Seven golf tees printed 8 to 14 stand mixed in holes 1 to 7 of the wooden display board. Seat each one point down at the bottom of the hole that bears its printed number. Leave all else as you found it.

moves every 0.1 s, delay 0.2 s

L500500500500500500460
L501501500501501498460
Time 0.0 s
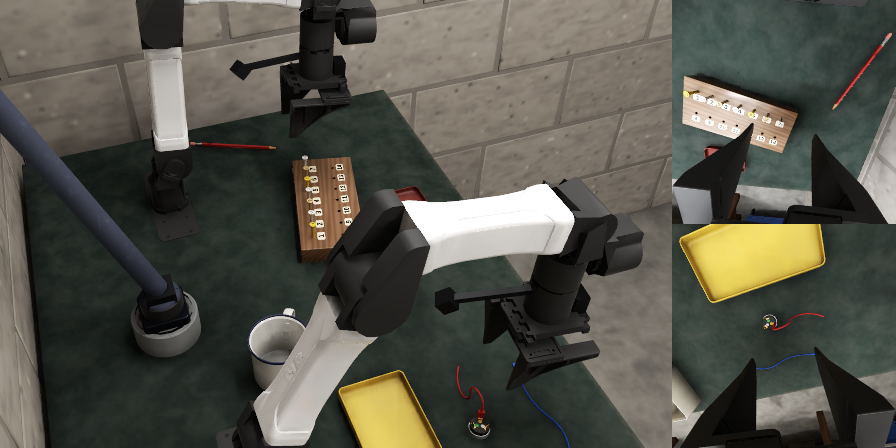C543 R553709404497600500467499594075 L482702530500600500467500594075

L504502500502502495460
L506505501504504492473
L508508501506505489500
L509513501507506487500
L510517502507506486500
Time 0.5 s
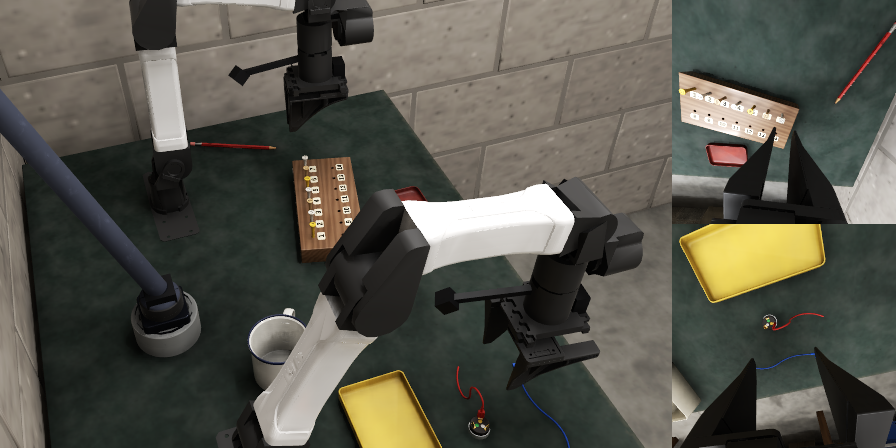C543 R553709404497600500467499594075 L484704530510599504471499596022

L509518502506506488500
L507516501505505490500
L505512501503503493500
L502508501
L501505500
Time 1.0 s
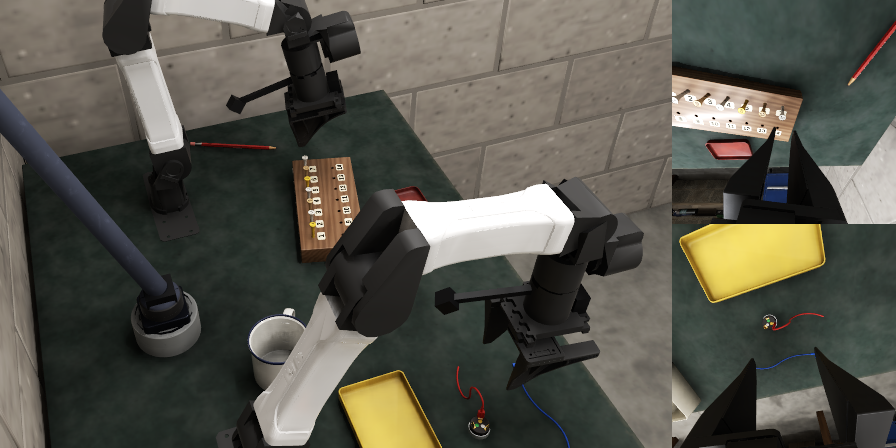C543 R553709404497600500467499594075 L488711530528595511478496598022

L500504499
hold
hold
L500501500
hold
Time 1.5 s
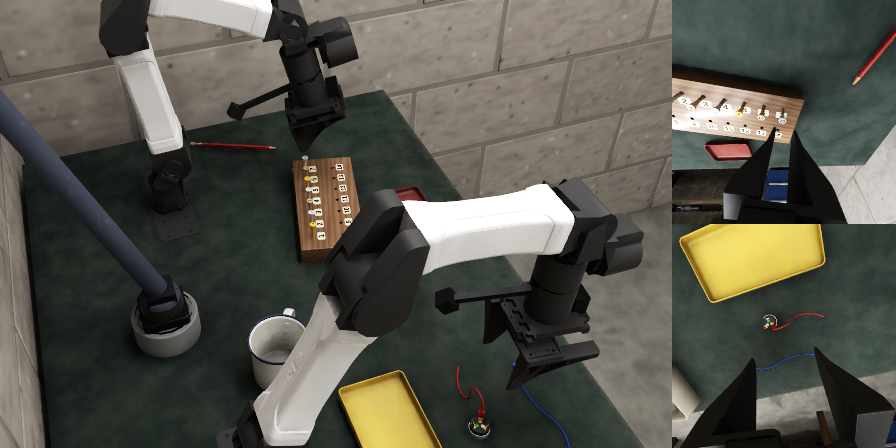C543 R553709404497600500467499594075 L488713530530595511479496598022

hold
L500502500
L502508499498500498500
L503515498496500496500
L503517497496500497500
L502514499
L502510500
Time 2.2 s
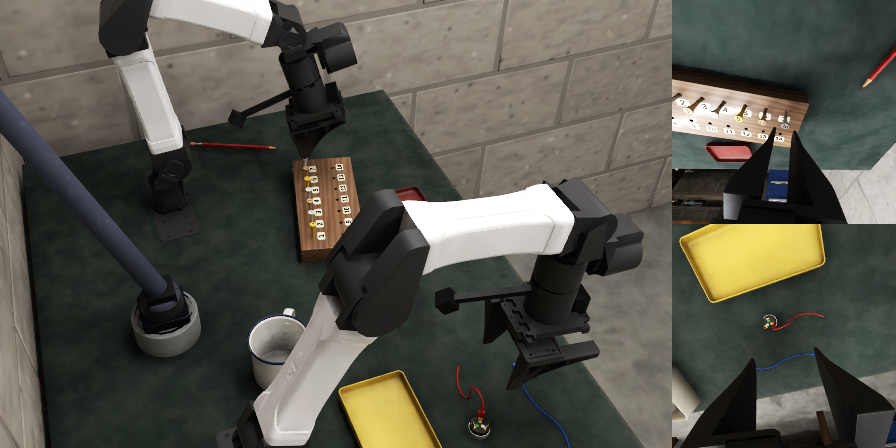C543 R553709404497600500467499594075 L489718529532594507479500598022

L500508501
L499506500
L499504500
hold
L500502499499500500486
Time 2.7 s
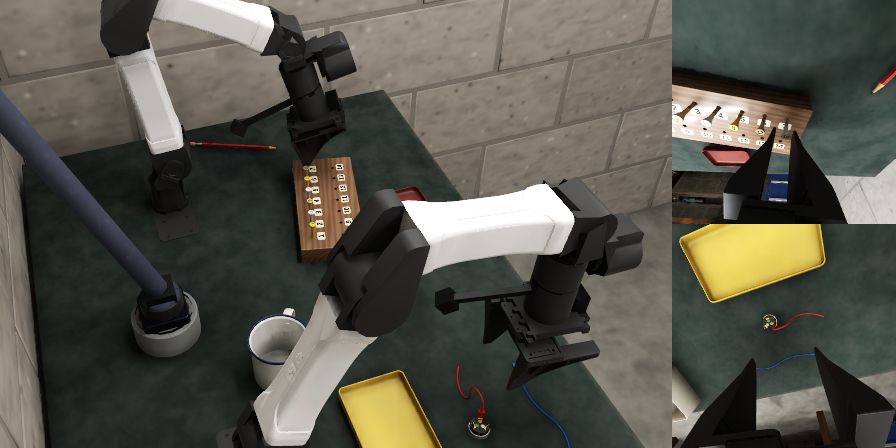C543 R553709404497600500467499594075 L489721530533594507478500598022

hold
hold
hold
hold
L499502500500500500497
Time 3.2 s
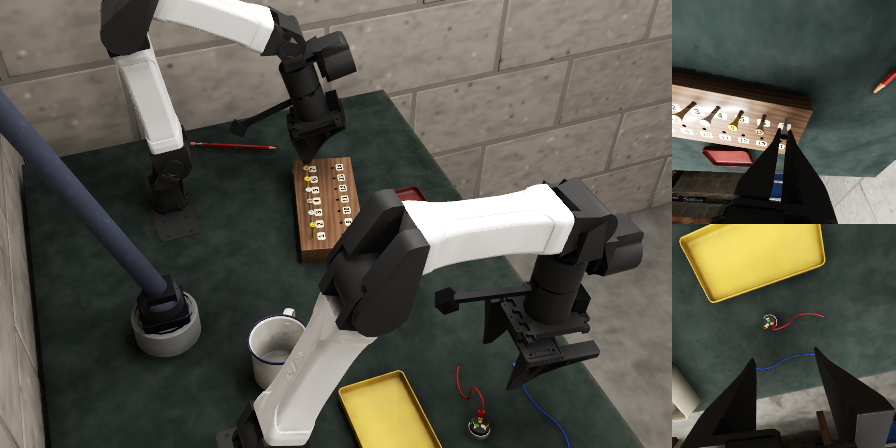C543 R553709404497600500467499594075 L489721530534594507478501598010

hold
hold
hold
hold
hold
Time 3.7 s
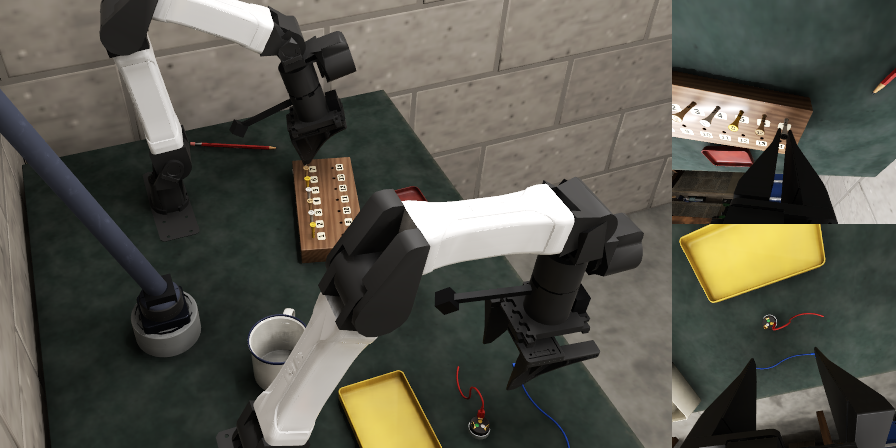C543 R553709404497600500467499594075 L489721530534594507479501598010

hold
hold
L499501500
L499495500
L499487500
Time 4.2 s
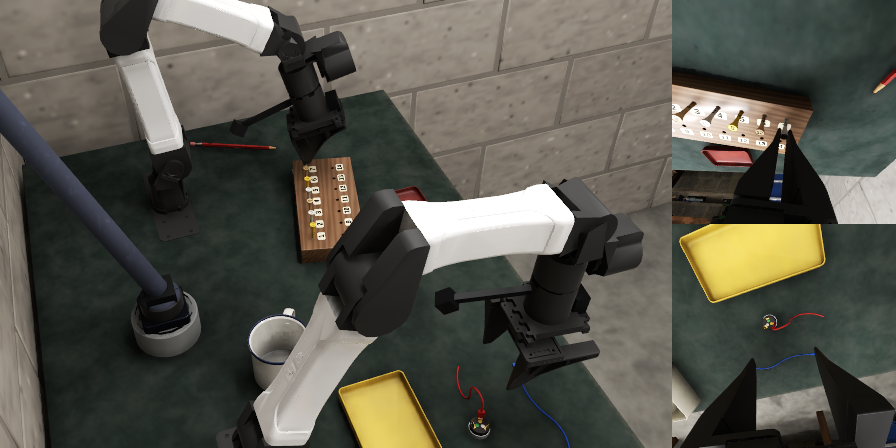C543 R553709404497600500467499594075 L489721530534594507478501598010

L500478500
L501475499
L509482494
L518490487500500499500
L521495472
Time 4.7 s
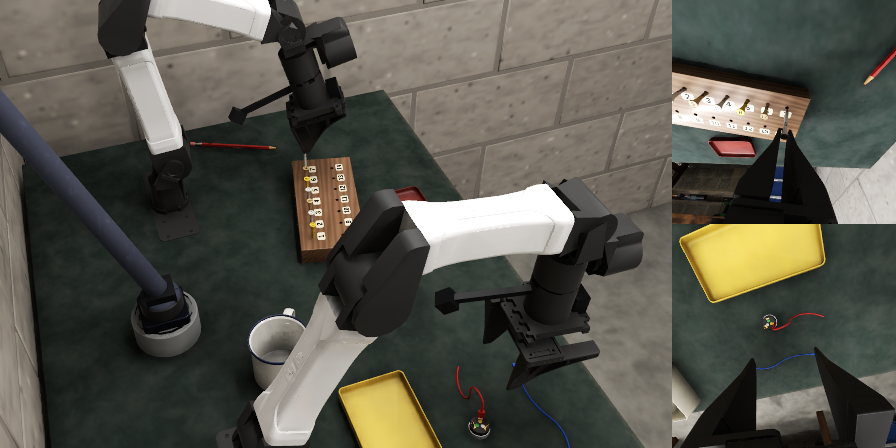C543 R553709404497600500467499594075 L490713529534594507478501598010

L519497458499500500500
L516498449
L514499450499500501500
L514501460
L516503472499500501500
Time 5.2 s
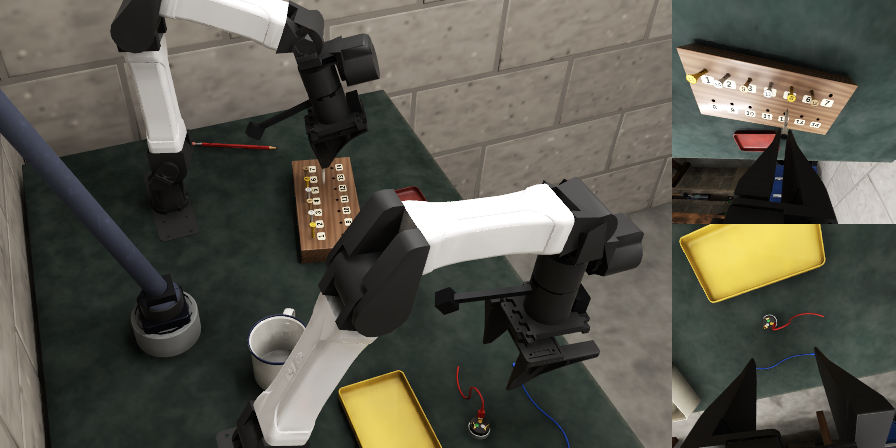C543 R553709404497600500467499594075 L499711509534594505478502598010

L512504485
L507504495
L503503499
L502502499
hold
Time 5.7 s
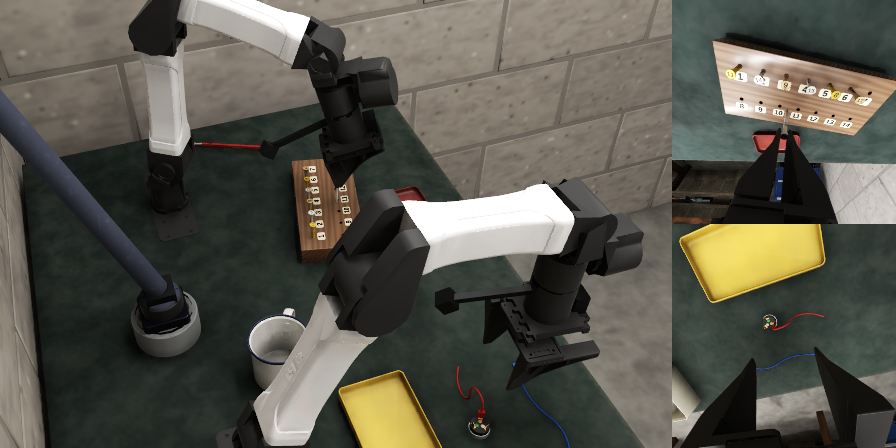C543 R553709404497600500467499594075 L504713501533594504478503598010

hold
L502501495498500499500
L503501492496500498500
L502502494
hold
L499501499499500500500
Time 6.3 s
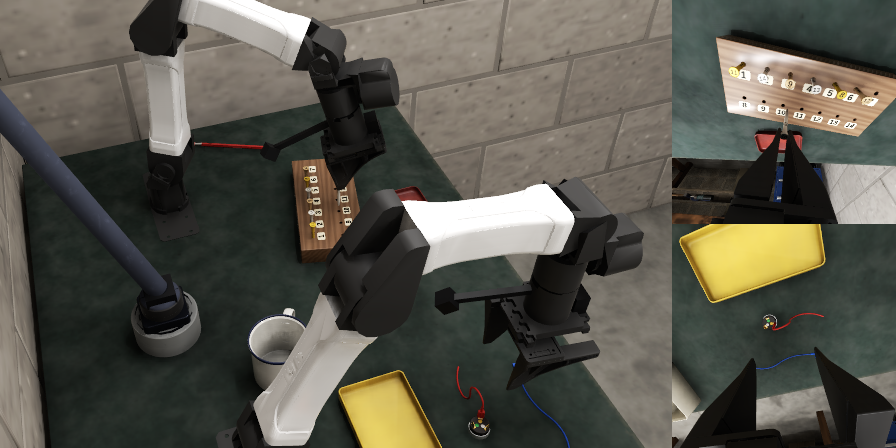C543 R553709404497600500467499594075 L505713499534594502478506597010

hold
hold
L500500498
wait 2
L500500499
L500502498499500500500
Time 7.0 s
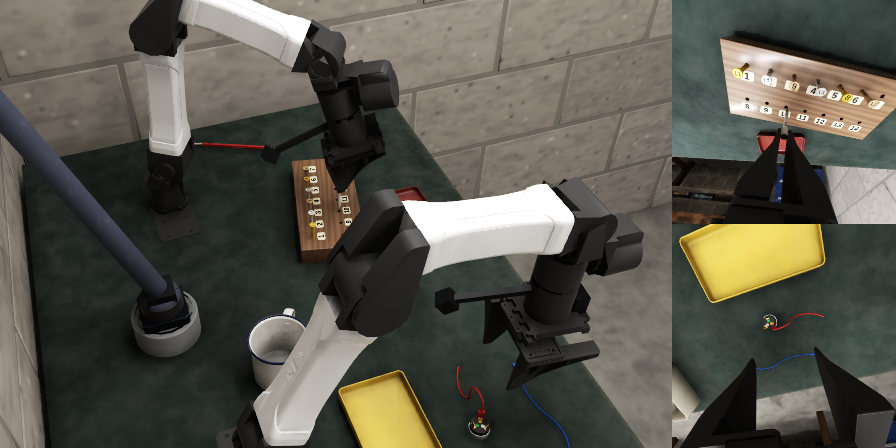C543 R553709404497600500467499594075 L505714499534594501478507597010

L500505498
L499508498
L499513499499500501500
L499516499
L500515499
L500512499
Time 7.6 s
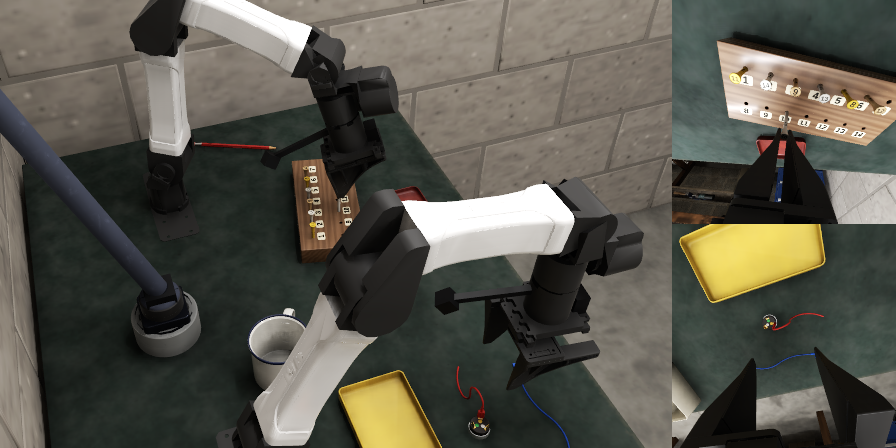C543 R553709404497600500467499594075 L505718499534594500478508597010

hold
L500504500
hold
hold
L500503499500500500512
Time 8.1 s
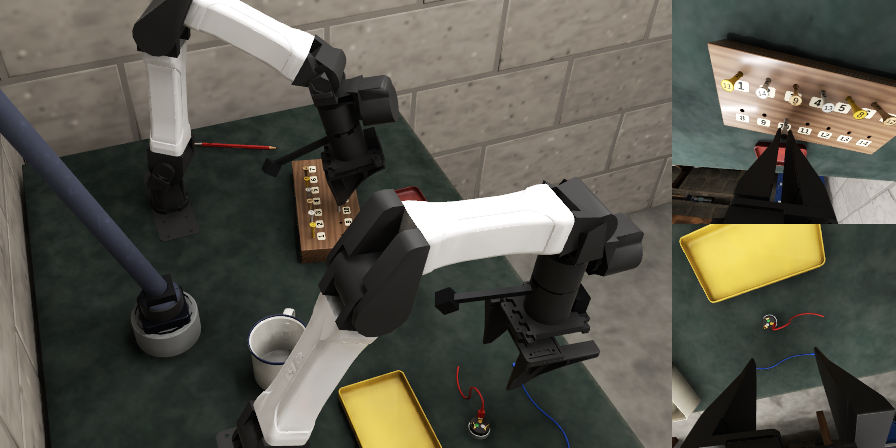C543 R553709404497600500467499594075 L505721499534594500478508597010

hold
hold
hold
hold
L499496500
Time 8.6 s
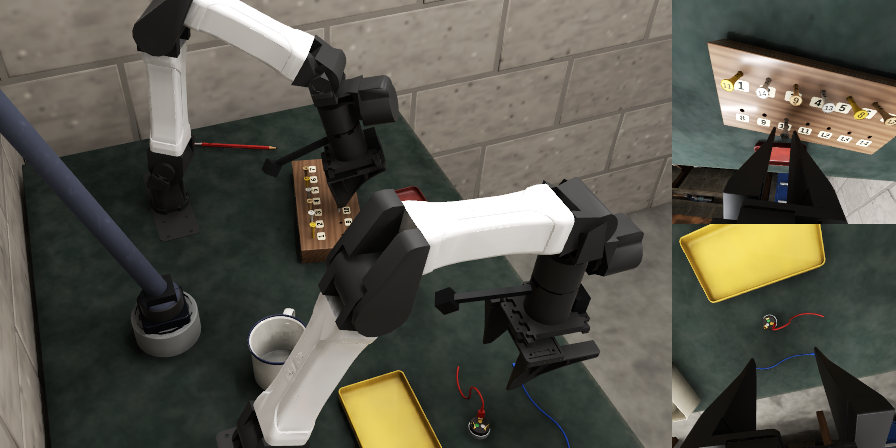C543 R553709404497600500467499594075 L505721499534594500478508597022

L499486500
L493481498
L484483497502500499500
L474491497503500500500
L469499498503500501500
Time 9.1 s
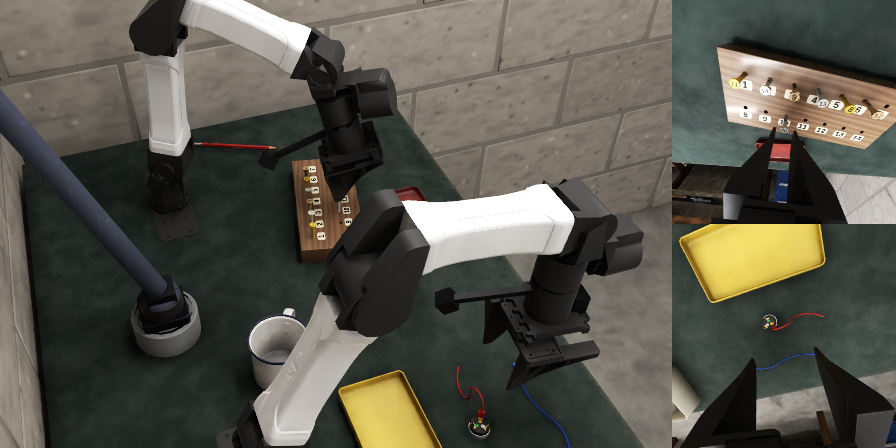C543 R553709404497600500467499594075 L503716498533594500478508597022

L474503499503500501500
L485505501
L494504501
L497503500
L499501500
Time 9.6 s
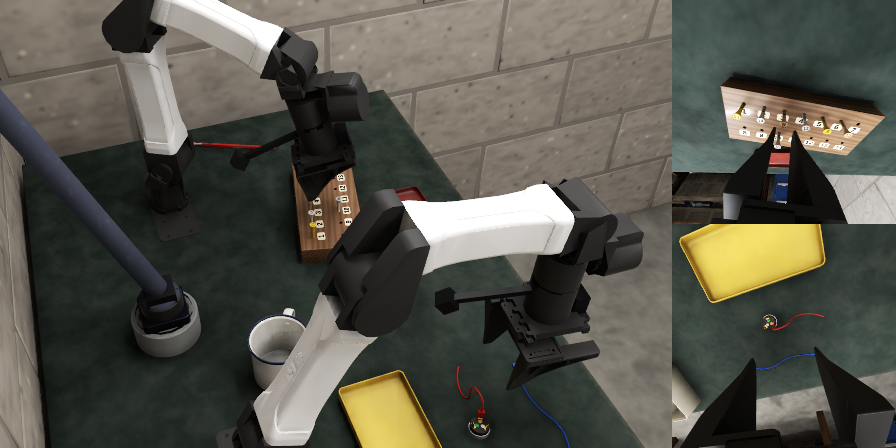C543 R553709404497600500467499594075 L492716498532594504478503598022

hold
hold
L500506499499500499500
L500512498
L500513497499500499500
L501509499
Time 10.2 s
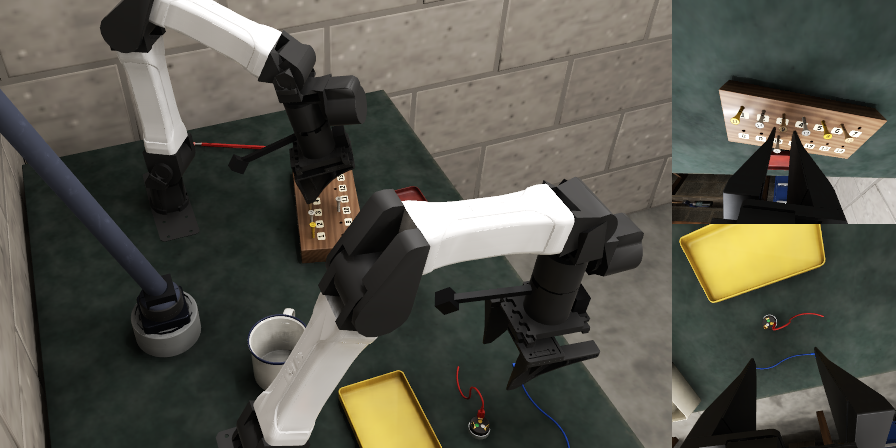C543 R553709404497600500467499594075 L491719497533594503479504598022

L500506500
hold
L499502499
L500501499500500501486
hold
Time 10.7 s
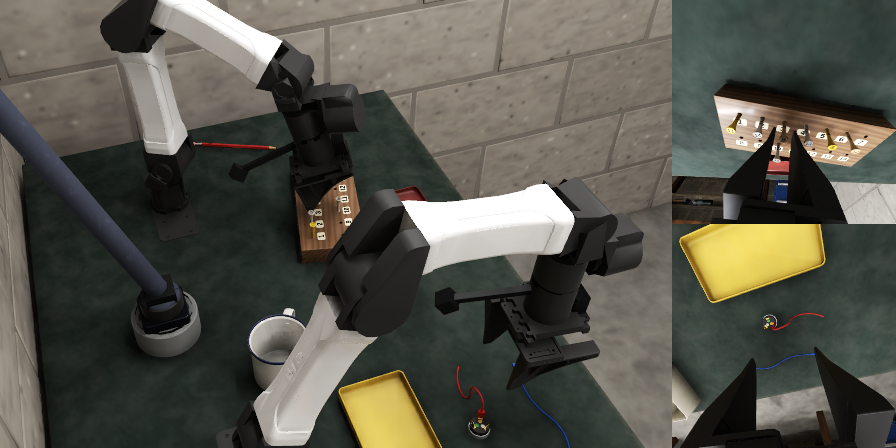C543 R553709404497600500467499594075 L491721497534594503478505597022

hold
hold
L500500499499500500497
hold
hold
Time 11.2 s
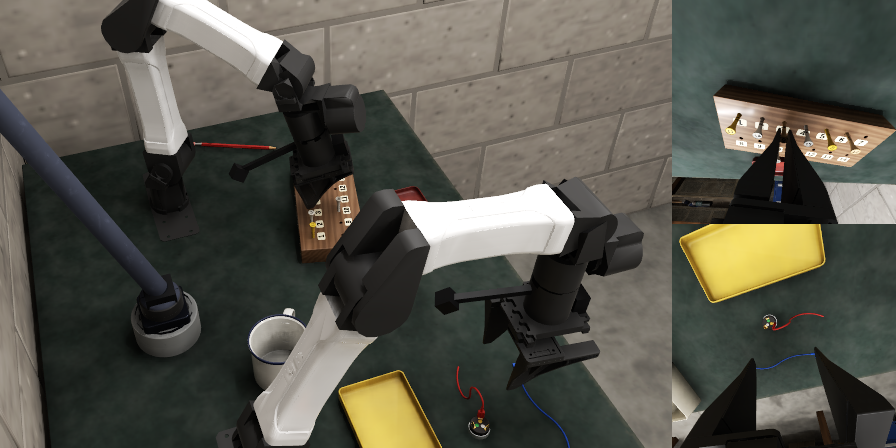C543 R553709404497600500467499594075 L491722497533594503478505597010

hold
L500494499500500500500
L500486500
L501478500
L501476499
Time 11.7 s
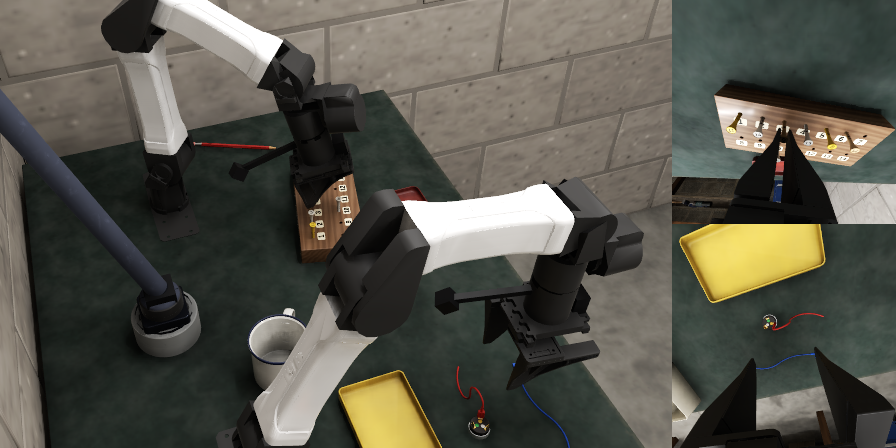C543 R553709404497600500467499594075 L491720497533594503478505597010

L506481497500500500504
L513489494
L522495490
L526498487
L524501487500500501500
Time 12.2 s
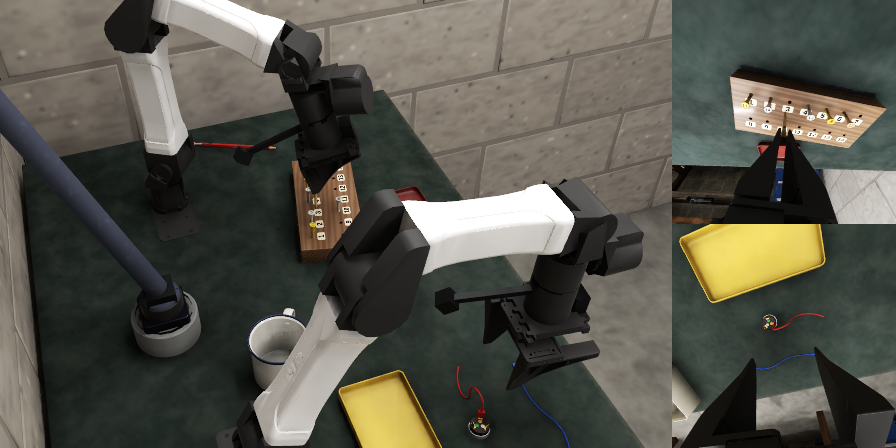C543 R553709404497600500467499594075 L496712495533594503478505597010

L518502490
L511504493
L505504496
L502504499
L502502500
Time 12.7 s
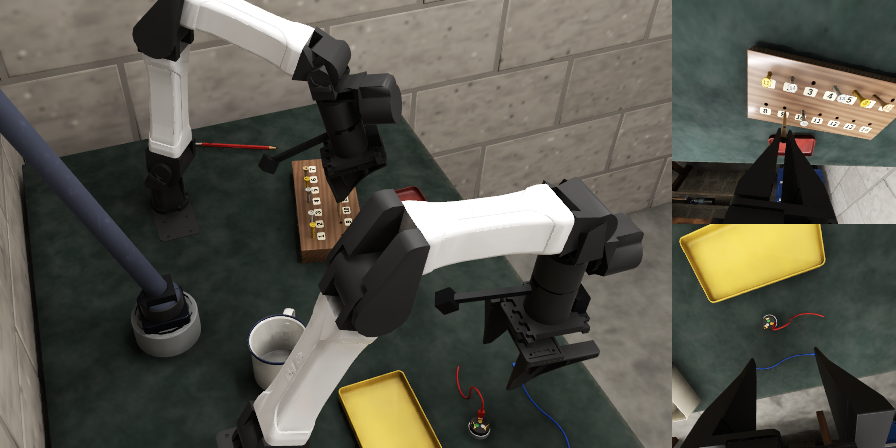C543 R553709404497600500467499594075 L504713491533594503478505597010

L502501499500500500500
L501501499
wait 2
L501503500
L501505500500500501500
L500508500
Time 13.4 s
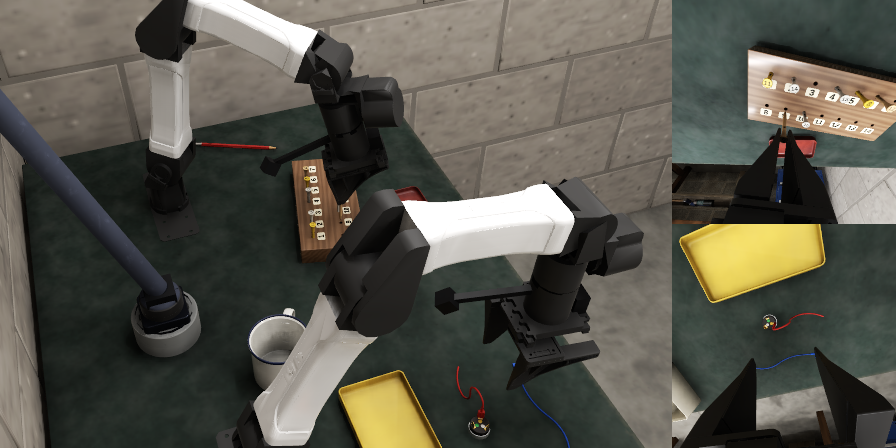C543 R553709404497600500467499594075 L504714490532595503478505597010

L499510499
L499513500
L499516501
L499516499
L499513499
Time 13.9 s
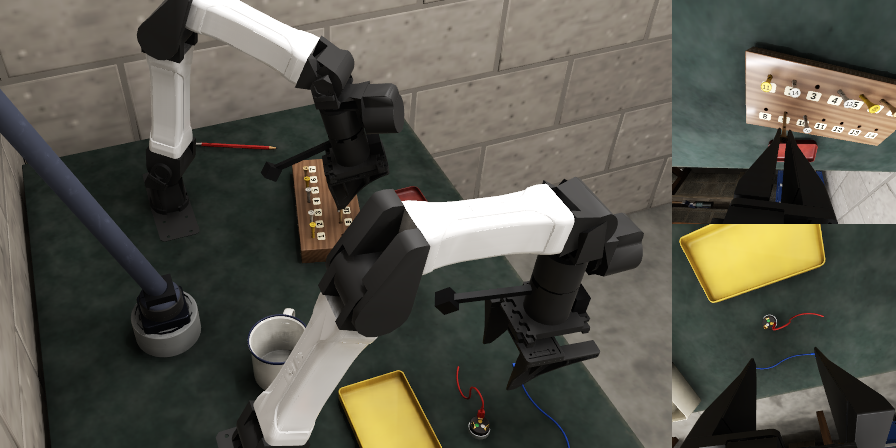C543 R553709404497600500467499594075 L505717491532595503478505597010

L499509500
hold
hold
L499502499499500501512
hold
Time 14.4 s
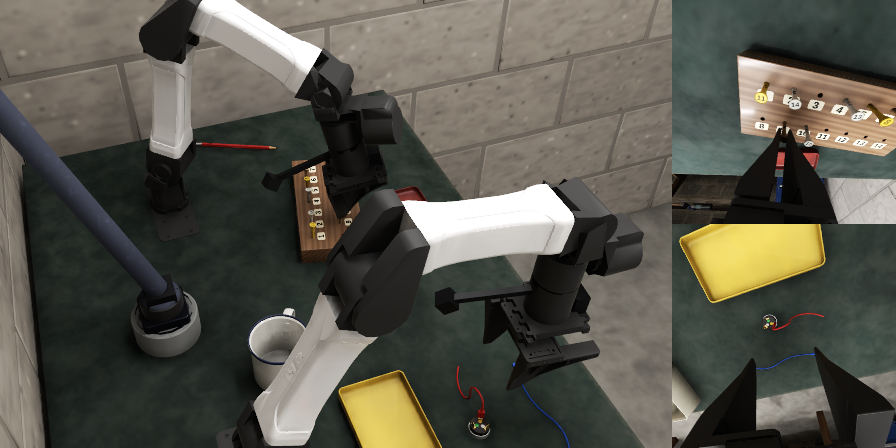C543 R553709404497600500467499594075 L504722490532595503478504597010

hold
hold
hold
L499497500
L499491500
L500486499
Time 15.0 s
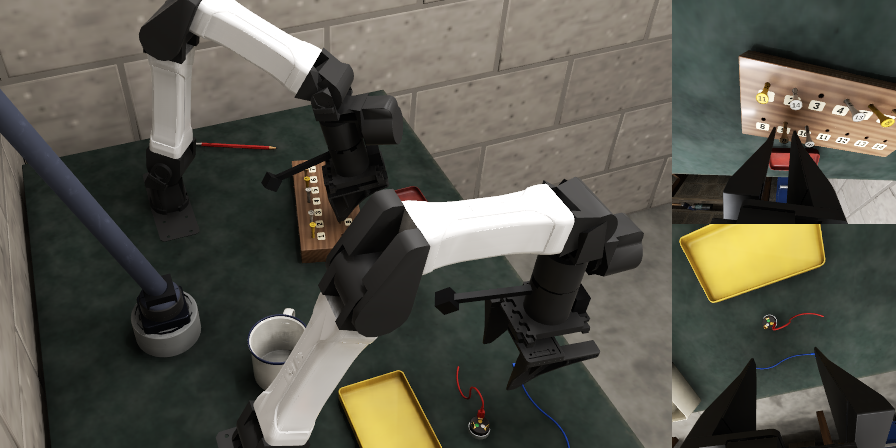C543 R553709404497600500467499594075 L504721490531595502478505597022

L500483499
L491485499500500498500
L480489498500500497500
L472495497
L471501497
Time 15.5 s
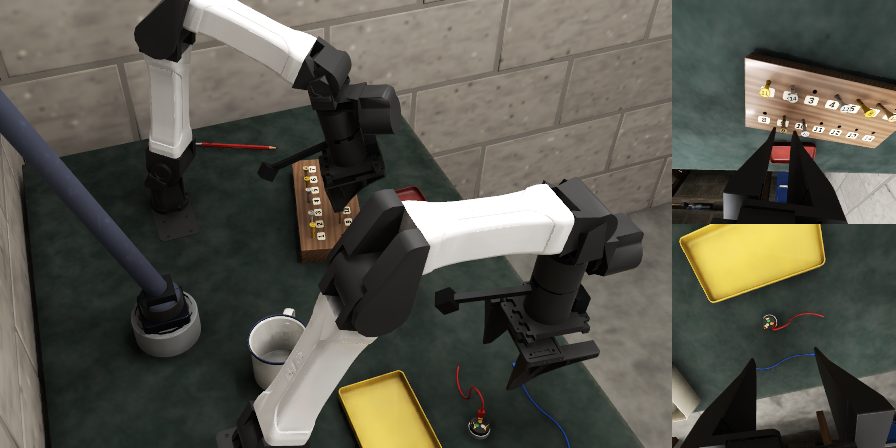C543 R553709404497600500467499594075 L502716490532595503478504597022

L479504498499500499500
L490504499
L498503499
hold
hold
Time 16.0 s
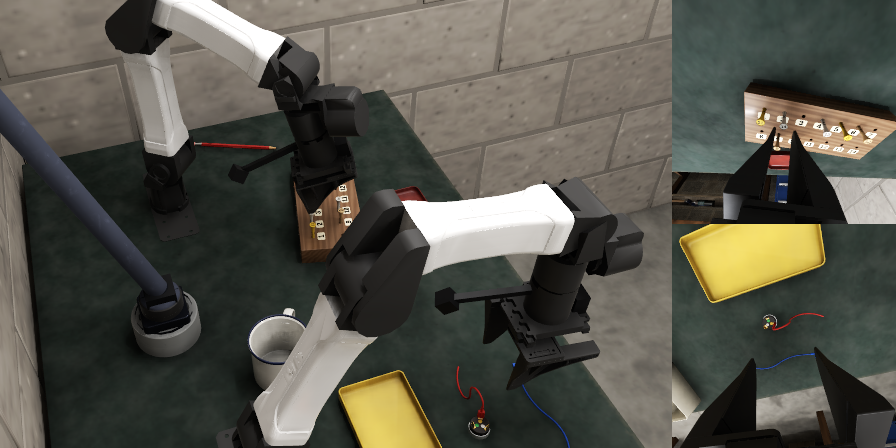C543 R553709404497600500467499594075 L492716489533594502478506597022

L499500500
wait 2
L500506499
L500511499
L499513499
L500510499
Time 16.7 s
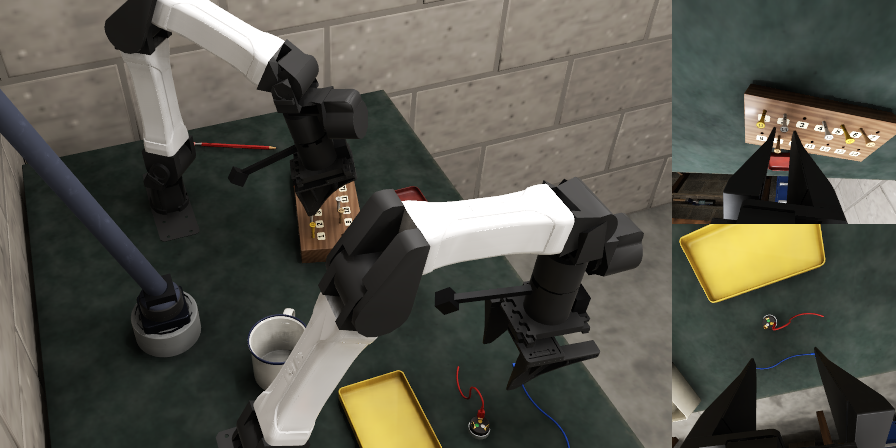C543 R553709404497600500467499594075 L492718489534594502478506597022

L500507500
hold
hold
L500501500500500501486
hold
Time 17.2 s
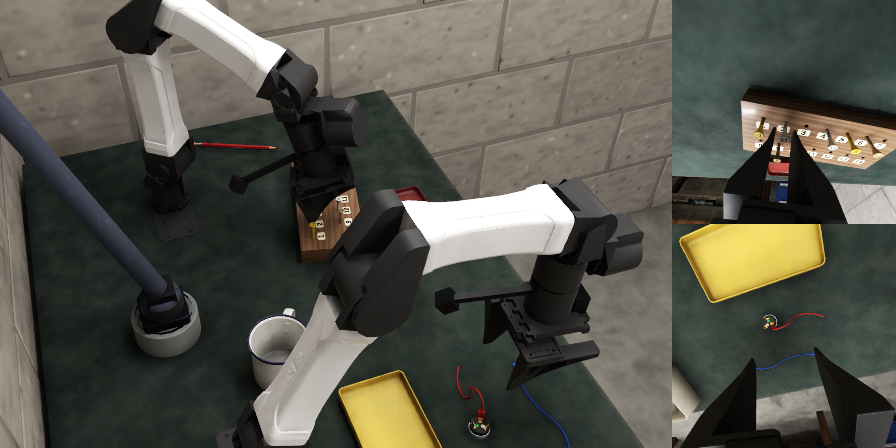C543 R553709404497600500467499594075 L492721489534594501478506597022

hold
hold
L500501500500500500497
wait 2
L500494500
L500487500
L500479500
L500475501
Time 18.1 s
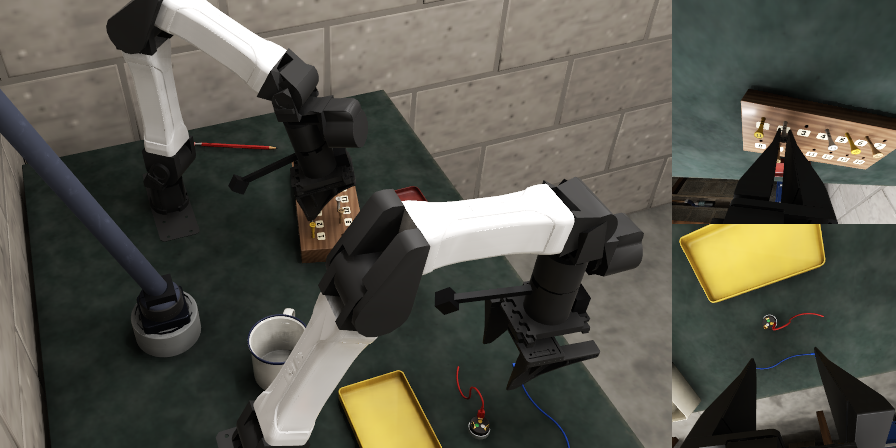C543 R553709404497600500467499594075 L492721489533594502478506597010

L504480509500500500500
L508489518501501500500
L509495533
L509498543501500501500
L507499549
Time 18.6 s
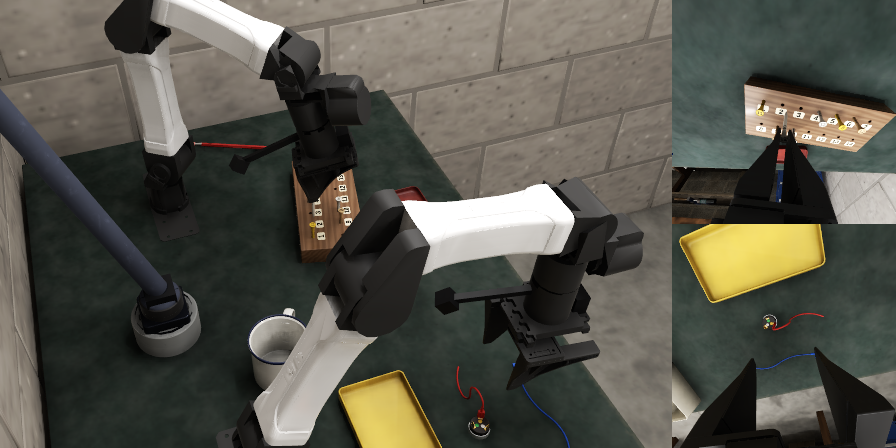C543 R553709404497600500467499594075 L494712494533594502479505598010

L506499549501500501500
L507499551501500501500
L508500551501500502500
L508501544
L508502534
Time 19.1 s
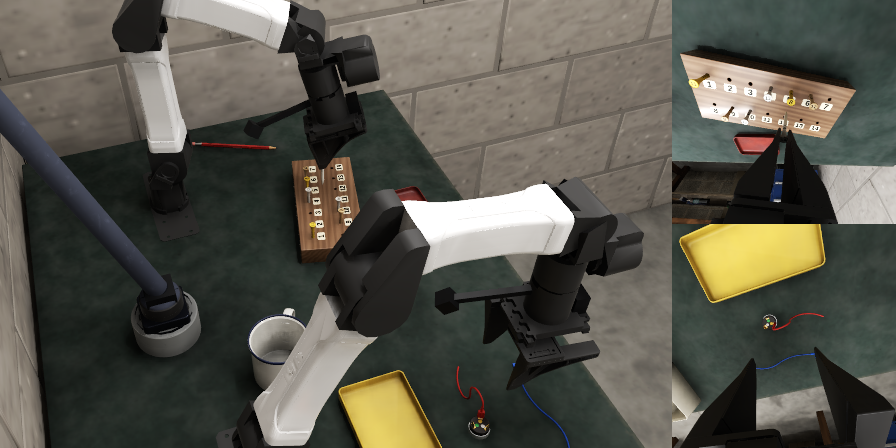C543 R553709404497600500467499594075 L497712516532595504479503598010

L506503520500500501500
L504504508
L502504502
hold
hold
